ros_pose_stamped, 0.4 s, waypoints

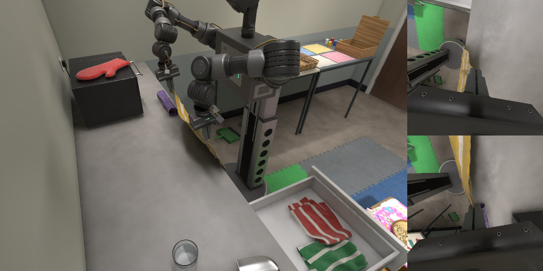R 435 -80 1140, -14 4 -99, 99 0 -14, 2. L 441 345 1141, -14 -4 -99, 99 -2 -14, 2. Camera 780 1005 1739, -34 -70 -63, -90 44 0
right_pose: {position: {x: 0.4351, y: -0.0801, z: 1.1399}, orientation: {x: -0.708, y: -0.703, z: 0.034, w: 0.062}}
right_gripper: {position: 0.0019}
left_pose: {position: {x: 0.4407, y: 0.3455, z: 1.1406}, orientation: {x: -0.710, y: -0.701, z: 0.062, w: 0.036}}
left_gripper: {position: 0.0019}

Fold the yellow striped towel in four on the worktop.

right_pose: {position: {x: 0.4916, y: -0.0807, z: 1.1159}, orientation: {x: -0.710, y: -0.702, z: -0.002, w: 0.059}}
right_gripper: {position: 0.0000}
left_pose: {position: {x: 0.4969, y: 0.3448, z: 1.1164}, orientation: {x: -0.711, y: -0.701, z: 0.061, w: -0.002}}
left_gripper: {position: 0.0022}
